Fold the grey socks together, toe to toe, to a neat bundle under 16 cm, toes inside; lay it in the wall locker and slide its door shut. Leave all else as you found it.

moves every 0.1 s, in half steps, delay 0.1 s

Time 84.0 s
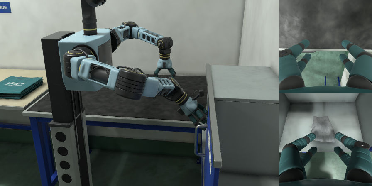C522 R568648527571569487481500402041t518471631i519529631m481529631r481471631e489583475 L534641644500600500598500482069t519543631i519457631m481457631r481543631e481577699

hold
R498504498 L498504498
R498516498e504512504 L498516498e504514498
R498536500e504530504 L498534500e504534498
R498554500e504550504 L498552500e502550500
R498566500e502562504 L498564500e504558498
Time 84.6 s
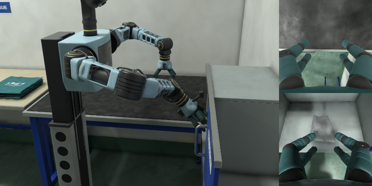C522 R568651527571569487481500402041t518471631i519529631m481529631r481471631e489584475 L534644643500600500598500482069t519543631i519457631m481457631r481543631e482578699

R498568498e502564504 L498568498e504560498
R498564498e502564502 L496566498e504560498
R498552498e500558500 L496554498e502560500
R498536498e500544500 L498536498e500548500
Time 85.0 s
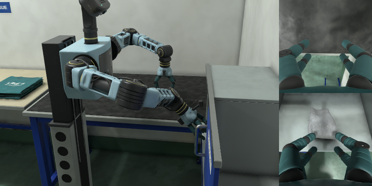C522 R568661527571569487481500402041t518471631i519529631m481529631r481471631e490594475 L534654644500600500598500482069t519543631i519457631m481457631r481543631e482588699

Re500528500
hold
hold
hold
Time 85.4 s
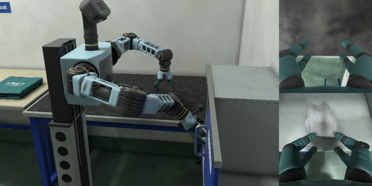C522 R569666527571569487481500402041t518471631i519529631m481529631r481471631e489600475 L534659643500600500598500482069t519543631i519457631m481457631r481543631e482594699

R500500498
R510506498
R522514496
R534520493
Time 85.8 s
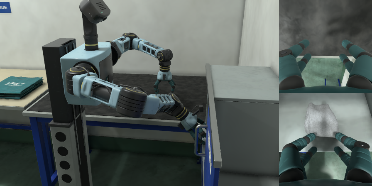C522 R569666527571569487481500402041t518471631i519529631m481529631r481471631e490600475 L534659643500600500598500482069t519543631i519457631m481457631r481543631e482594699

R542522491498500500500 L498498500
R550518491
R554514489
R556506489
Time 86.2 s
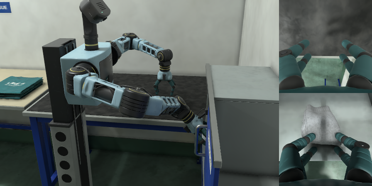C522 R577670526570570486481499402041t518471631i519529631m481529631r481471631e492602478 L534659644500600500598500482069t519543631i519457631m481457631r481543631e482594699

R556502489
R556500489
R556498489
R558498487
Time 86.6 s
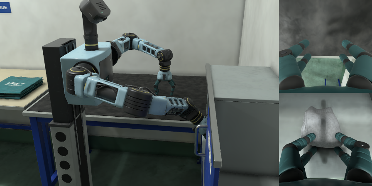C522 R586670524570570486481499402041t518471631i519529631m481529631r481471631e495603483 L534659644500600500598500482069t519543631i519457631m481457631r481543631e482594699

R558496489
R556498489
R552498489
R544498489
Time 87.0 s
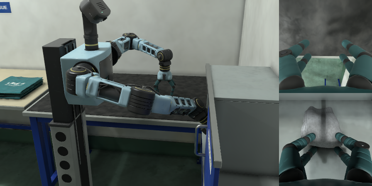C522 R595670522570570486481499402041t518471631i519529631m481529631r481471631e497604488 L534659644500600500598500482069t519543631i519457631m481457631r481543631e481594699

R536496491
R532496491
R530496493
R528498493
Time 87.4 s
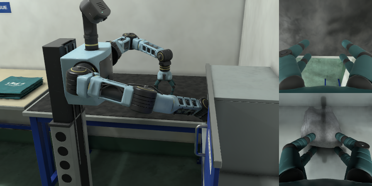C522 R602670521570570486481499402041t518471631i519529631m481529631r481471631e499605493 L534659644500600500598500482069t519543631i519457631m481457631r481543631e481594699

R528498491
R526498493
R524498494
R520498496
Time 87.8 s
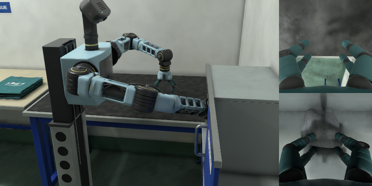C522 R606670520570570486481499402041t518471631i519529631m481529631r481471631e501607498 L534659644500600500598500482069t519543631i519457631m481457631r481543631e481594699

R516500496
R510498496
hold
R500498498
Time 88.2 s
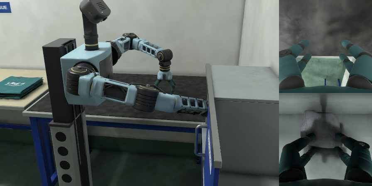C522 R609670520570570486481499402041t518471631i519529631m481529631r481471631e502608502 L534659644500600500598500482069t519543631i519457631m481457631r481543631e481594699

hold
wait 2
R504498496
R512498496502500500500
R518498496
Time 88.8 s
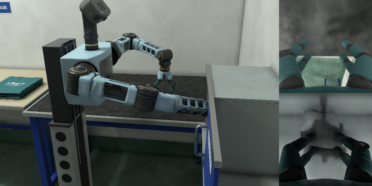C522 R610670520571569486481499402041t518471631i519529631m481529631r481471631e502608503 L534659644500600500598500482069t519543631i519457631m481457631r481543631e481594699

R518498496
R516498496
R510496496
R494492498
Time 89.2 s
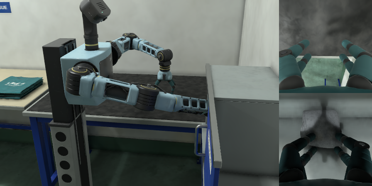C522 R613670519570570487482500402041t518471631i519529631m481529631r481471631e503610509 L534659644500600500598500482069t519543631i519457631m481457631r481543631e481594699

R476488500
R456484503
R440478505
R426468508500498498500e480450406
